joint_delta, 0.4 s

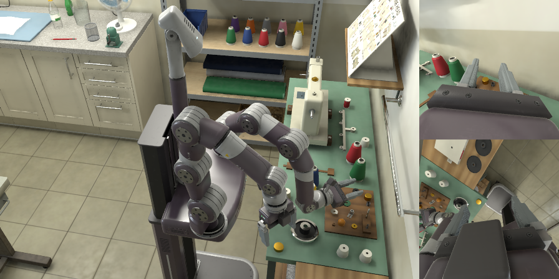R joints 14 -15 5 132 0 50 30, 298 -249 331, 13 -3 -99, -70 -71 -7, 94. L joints -26 50 40 79 60 -82 158, 574 148 149, 84 54 -4, 52 -82 -23, 44. Torso joints 729. Base. Camera 298 -1032 1418, -18 72 -67, 98 21 -4

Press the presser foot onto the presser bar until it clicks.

R500500500500501500499500 L464563434408694579455500 B500500500
